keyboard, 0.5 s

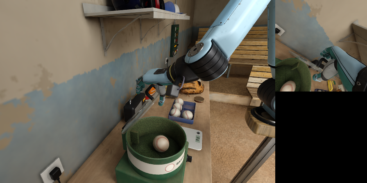R 35 242 469, -11 91 41, -81 -32 50, 77, tips 15 1 125, 21 93 125, 4 94 125, -12 94 121, -28 95 107. Camera 661, -2 43 90, 100 4 0

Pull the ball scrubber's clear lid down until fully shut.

> d53 f78 s25 k4 e4 j6 z4 thumb 0 -2 -1
